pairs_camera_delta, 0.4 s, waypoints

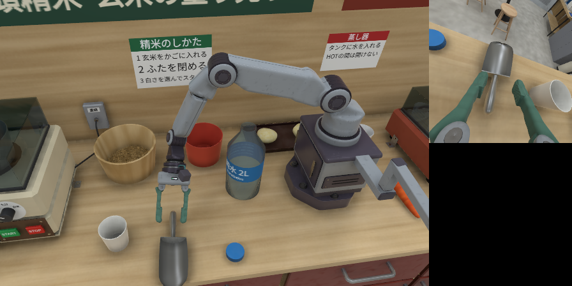R -119 202 858, -5 99 -12, -98 -8 -19, 49. Camera 800, 1 -74 -67

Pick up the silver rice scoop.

position x=+1 y=+48 z=+25 grip=-8
